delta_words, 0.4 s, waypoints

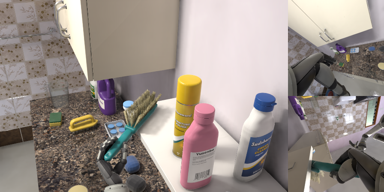R -61 527 644, 41 -64 65, -87 -6 48, 16, tips 12 27 104, 13 55 105, 2 55 105, -11 49 103, -23 50 91. L -545 328 867, 0 100 0, -41 0 -91, 81, tips 13 10 103, 18 -89 104, 3 -89 105, -11 -90 102, -24 -88 86. Camera 1877, 0 50 86, 100 -1 0

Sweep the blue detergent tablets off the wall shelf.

R left 1 up 8 tipaway 1 tipleft 1 close 15t506534481i504477490m501488495r500499500l499500501 L right 0
